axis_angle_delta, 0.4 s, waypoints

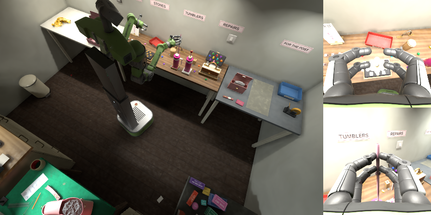R 707 -136 1231, 98 -19 0, -19 -98 0, 2, tips 19 -7 146, 18 11 146, -18 10 146, -18 -7 146. L 626 314 1192, 70 8 -71, 12 -99 0, 23, tips 18 20 131, 18 -19 131, -18 -23 131, -18 23 132. Base. Camera -420 -881 2202, 36 31 -88, 67 -74 1

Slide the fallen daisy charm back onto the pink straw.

right position: -0.2 1.0 -0.6; rotation: -0.97 0.24 -0.02 1.0; gripper: 0.1; thumb: 0.0 1.7 -0.9; index: 0.0 -2.8 -1.6; middle: 0.0 -2.4 -1.3; ring: 0.0 2.1 -1.1
left position: 0.0 0.0 0.0; gripper: 2.3; thumb: 0.0 0.0 -0.1; index: 0.0 0.0 0.0; middle: 0.0 3.0 -2.0; ring: 0.0 -3.0 -1.9
base: 0.0 0.0 0.0
